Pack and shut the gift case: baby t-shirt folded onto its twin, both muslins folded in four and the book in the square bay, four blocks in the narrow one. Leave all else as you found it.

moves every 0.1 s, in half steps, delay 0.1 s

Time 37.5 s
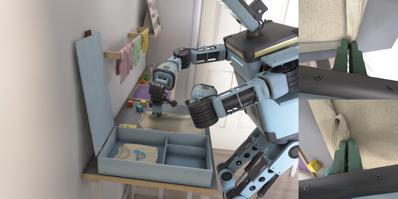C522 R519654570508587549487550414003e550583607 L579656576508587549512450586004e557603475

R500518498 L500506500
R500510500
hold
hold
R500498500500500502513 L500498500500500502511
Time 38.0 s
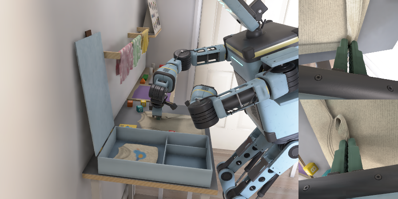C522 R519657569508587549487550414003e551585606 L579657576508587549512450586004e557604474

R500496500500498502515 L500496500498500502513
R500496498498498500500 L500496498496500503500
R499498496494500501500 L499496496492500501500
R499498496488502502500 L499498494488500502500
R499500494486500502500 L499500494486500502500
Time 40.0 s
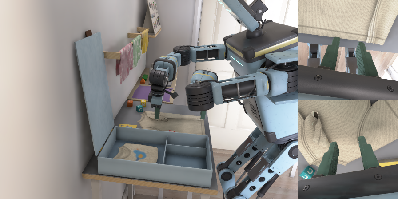C522 R516642547502599515486515402035e550579607 L576644553502599515514485598030e552585471

R496482470498500500500 L495488464498500500500
R498490484 L497494480
hold
hold
hold
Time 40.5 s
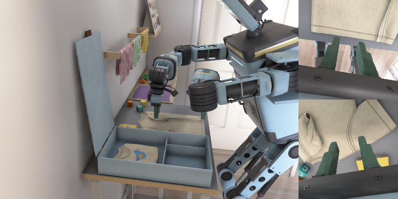C522 R515640543502599514486514402035e550577603 L575642548501599514514486598030e553583466

R502502512 L500502498498500500500
R504506526502500500500 L499502494
R507510547 L499504492494500501500
R512512565504500499500e497494563 L498508488492500501500
R513512577504500499500 L500508486492500499500
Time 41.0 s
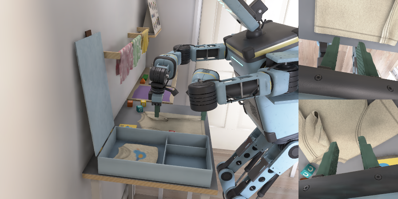C522 R517642553502599516486516402035e549577612 L575643546501600510514490599030e553583467

R513512577504500499500 L500508484492500499500
R514516579504500499500 L500510484492500501500
R514516579504500499500 L500510484492500501500
R513518575504500497500 L499512482490500501500
R512526569504500497500 L499516480492500501500
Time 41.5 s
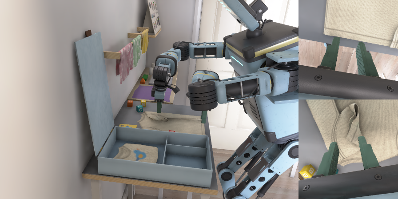C522 R521646574502598519486519403035e551578632 L575646541500600502514498599030e553583467

R510540555504500499500 L499526478496502501500
R508548541 L498536476e508510483
R506540525 L499530480
R504528514 L500520486
R501514506 L501510494
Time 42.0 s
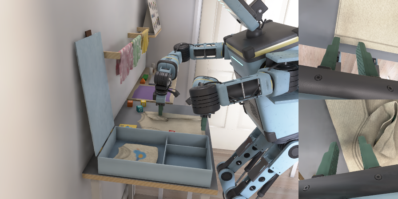C522 R523656584503598521486521403035e554582639 L574653536500600500515500599030e555585463

hold
L500500500
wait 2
R499500496
R499502492
R498502486500500498500
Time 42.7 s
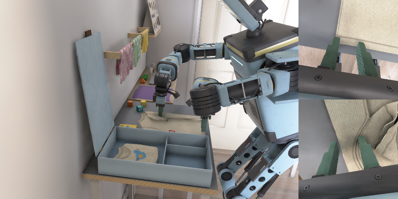C522 R523657584503598521486521403035e554583639 L574654536500600500515500599030e555585463

R499502480
R498502474
R496502474
R498500474
R498500476
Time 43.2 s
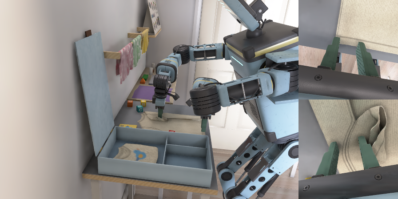C522 R522657577503598521486521403035e552584633 L574654536500600500515500599030e555585463

R498500476
R498500476
R498500474
R498500474
R496500474
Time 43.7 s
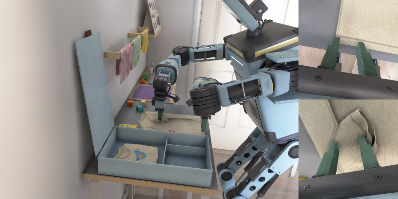C522 R522657571503598521486521403035e551584628 L574654536500600500515500599030e555585463

R498500476
R498500476
R498502476
R498502474
R498500474
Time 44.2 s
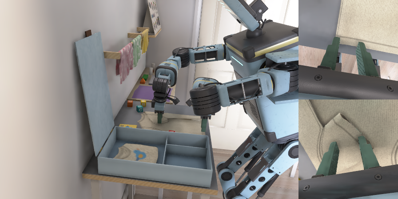C522 R521658563504598521486521403035e551585620 L574654536500600500515500599030e555585463

R496498476
R497496478
R497494478
R497492478
R498492484
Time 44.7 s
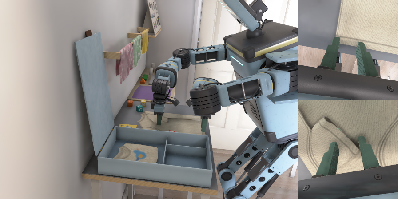C522 R520656557504598521486521403035e550585613 L574654536500600500515500599030e555585463

R499496490
R499498496
hold
hold
hold
R497496490496500501500
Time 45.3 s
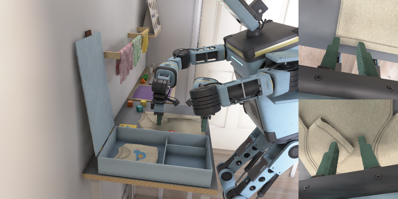C522 R520656556503598520486521403035e550585612 L574654536500600500515500599030e555585463

R494488477494500501500
R489478455490500501500
R487470437484500504500
R483476428482502505500
R483488426482500503500
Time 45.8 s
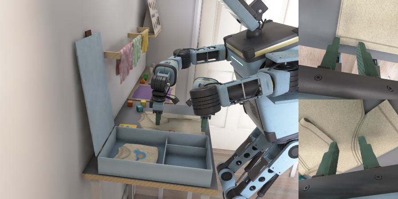C522 R517650543501600509485509402035e551583605 L574654536500600500515500599030e555585463

R485504427484500502500
R486516435488500502500
R492522457492500501500
R495520479
R497512492
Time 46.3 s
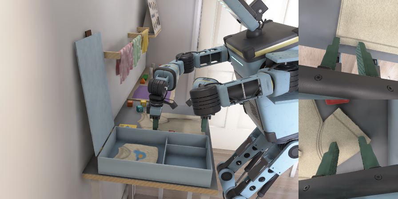C522 R514654529500600500485500401035e553586593 L574654536500600500515500599030e555585463

hold
hold
hold
R500504502 L500504500
R500508502 L500508500
R500512500 L500512500
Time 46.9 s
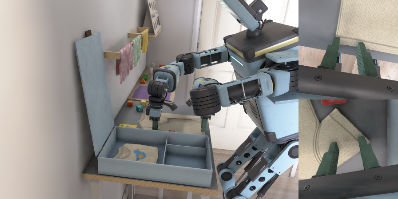C522 R514655528500600500485500401035e554587593 L574654536500600500515500599030e555586463

R500516500 L500516498498498500500
R500518500 L500520498
R500518500 L498520500
R500514500 L498514500
R500510500 L500508500
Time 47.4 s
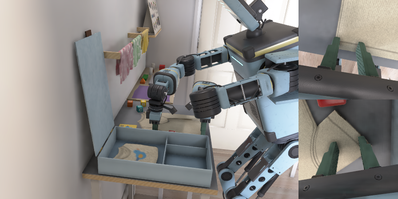C522 R514659528500600500485500401035e554589592 L574659536500600499514501599030e555588463

L500504500
hold
hold
R500502500 L500502500
R500504500 L500504500
hold
R500506500
hold
L500506500
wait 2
R500506502500500500492 L500504500500500500494
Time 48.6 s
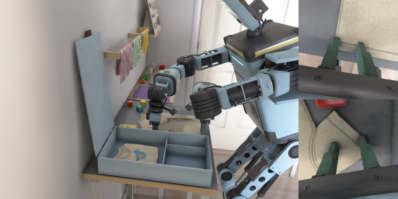C522 R514660528500600500485500401035e555590592 L574660536500600500514500599029e555589463

R501506504 L500504502
R501506508502500500494 L501504504500500500494
R501506510 L501504506
R501506510500500500494 L501504506500500500495
R499506510 L501504506
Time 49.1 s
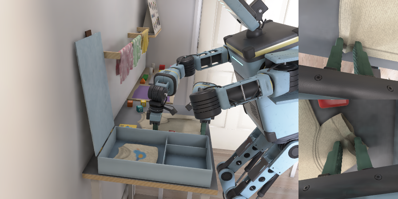C522 R514660529500600500485500401022e554590593 L574660537500600500514500599018e555589464

R499506510500500498494 L501506506498500500496
R501506508 L501506506
R501506508502500500497 L501504506500500498497
R501506510 L501504506
R499506508502500500495 L501506506
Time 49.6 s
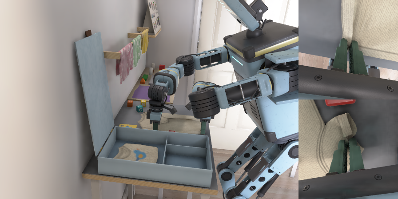C522 R514660531500600500486500401006e554590596 L575660538500600499514501599005e555590466

R499506506
L500504502
R501508504500500500500
hold
R501506504
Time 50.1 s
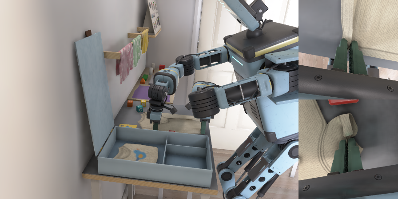C522 R514660532499600500486499401003e553590597 L575660539500600499514501599005e555590466

hold
L500506500
hold
hold
R500508502 L500504502
hold
hold
R500506502 L500506500
hold
hold
L500504500
hold
R500508502
hold
R500506502 L500506500
hold
hold
hold
R500508502
L500504500
R500506502
hold
L500506500
hold
R500508502
hold
L500504500
hold
R500506502 L500506500
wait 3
L500504500
R500508502
hold
L500506500
R500506502
hold
hold
R500508502
L500504500
R500506502
hold
L500506500
hold
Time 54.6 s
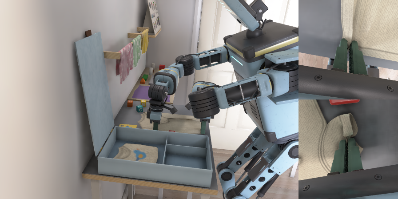C522 R514660532499600500486500401003e553590597 L575660539500600500514500599005e555590466

R500508502
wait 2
R500498502 L500500500
R501488504 L500496500
R501482504 L498494502
R501478506498500500500 L500494502498500500500
R501478508496500501500 L501492504496500501500
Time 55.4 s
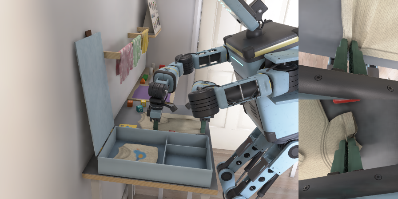C522 R515657533500600499486499401003e552588599 L575659539500600499514501599005e554589467

R500476512496500501500 L501492504494500501500
R502476516494500499500 L501492506494500501500
R503474520492500499500 L501492506494500501500
R504476526490500501500 L501492508490500501500
R504476530490500501500 L501492508488500502500
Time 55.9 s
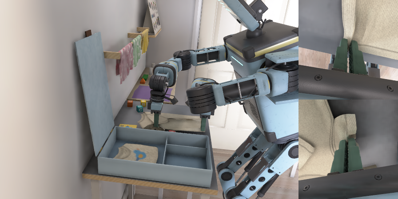C522 R515650538499600493486493401003e551585610 L575656540499600492514508599005e553587473

R505478534488500500500 L501492510488500502500
R505480536486500500500 L502492512488500502500
R506484540486500500500 L502494512486500502500
R506486542484500502500 L502494512484500502500
R506490544484500502500 L502494514482500503500
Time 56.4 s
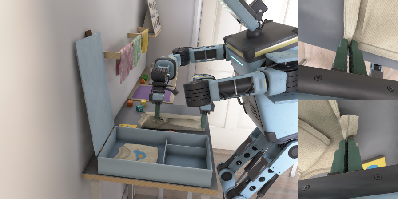C522 R516645547497598481486481403003e551584624 L575654543497598481514519597005e551586481

R507496546484500500500 L502496514482500503500
R506500544484500500500 L504498514484500502495
R506504542484500502500 L502500512484500502500
R506508540484500502500 L502502512484500502500
R506510538486500500500 L502502512486500502500
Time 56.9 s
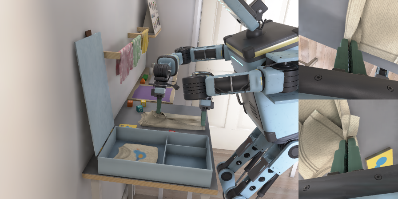C522 R518644560495594465487465407003e558588646 L576654547495593464513536592003e551585497

R505514534488500500500 L503502510490500501500e503494534
R504518530490500501500 L501504508492502501500e503486532
R504520524494500501500 L501506508494500501500e502484526
R503520520 L501506506498500500500e500486516
R503522518 L501506504e501494508
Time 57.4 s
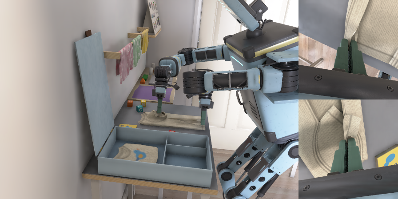C522 R519649568495591458487458410003e563592655 L576655549494591458513542590003e552582505

R502522514 L501506504
R499522510 L501506504
R501522506 L500506502
R501518504 L500506502
R500516502 L500506500
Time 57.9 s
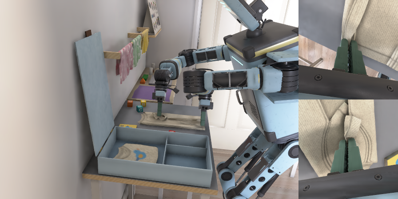C522 R520655570495591459487458410003e565594656 L576656550494591458513542590003e552583505

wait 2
R500500500
hold
R502500500502500500513 L500500500502500500510
R504498499508500501500 L500498500510500499500
R506496499516500500520 L500496500518500497516
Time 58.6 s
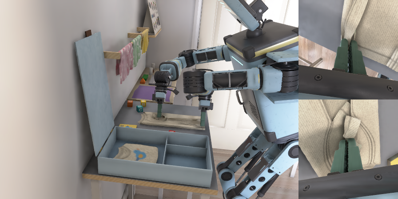C522 R520656570495591460487460409015e564594656 L576657550494591460513541590010e552583504

R506496497526500496500 L500496500526500496500
R502498498530500496514 L500498500530500496506
R500500498532500495500 L500500498532500495500
R500500500532500495515 L500500500532500495505
R500500498532500495500 L500500500532500495500
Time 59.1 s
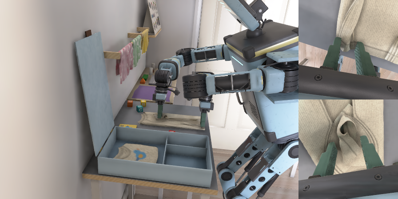C522 R521655570498599484486484402049e557589644 L576656550498599485514515598030e550584487

R499502496532500495515 L500502498530500496504
R497502494530500498500 L498504498530500496500
R499504494528500498500 L498504500528500496500
R499504496518500497500 L500504500520498497500
R500504502508500499500 L500506502514500498500
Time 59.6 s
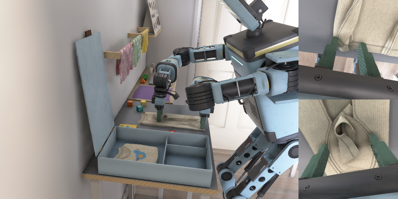C522 R521656568501599512486512402071e552586630 L576657550502599512514488598034e553588470

R502502514 L501504510508500499500
R504502524 L504502516
R504500530 L503500522
R504500530 L503500522
R504500528 L503500520
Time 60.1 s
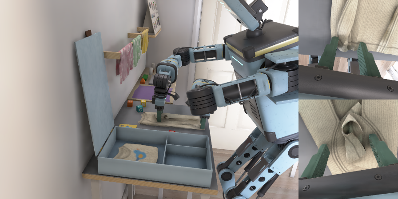C522 R521656574502599513486513402071e553586635 L577657554502599517514483598034e553589473

R504500530 L503502520
R504500530 L503502520
R504500530 L503500520
R504500530 L503500520
R504500528 L503500520
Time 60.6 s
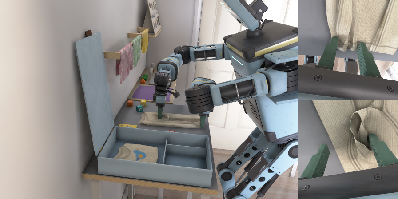C522 R523656581502599513486513402071e555585641 L577657559502599517514483598034e553590477

R502500528 L503500520
R502500528 L503500522
R504500530 L503500520
R504500530 L503500520
R504500528 L503500520
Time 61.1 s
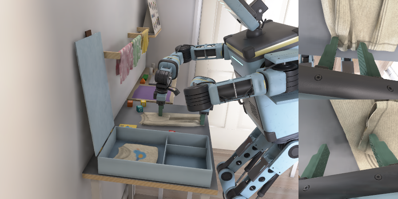C522 R524656589502599513486513402071e558585648 L578657564502599517514483598034e552591483

R504500528 L503498520
R504492524 L502492516
R503482518496500501495 L501482510500500500505
R501472510492500501500 L498468500
R501464508492500499492 L498456488500500500513
